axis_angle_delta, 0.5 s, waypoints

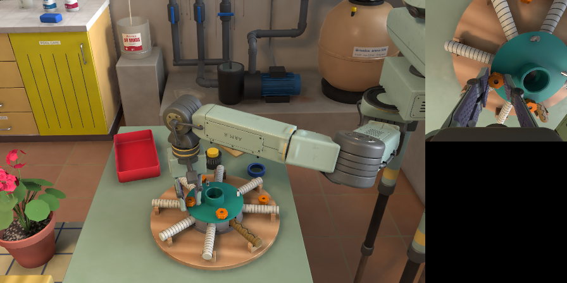R 733 177 88, 0 0 -100, -97 -25 0, 26. Base. Camera 626 929 775, 5 -83 -56, -100 -4 -2

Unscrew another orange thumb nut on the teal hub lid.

position: 0.0 0.0 0.0; rotation: 0.00 0.00 1.00 36.9; gripper: 4.2
base: -0.1 0.0 0.0
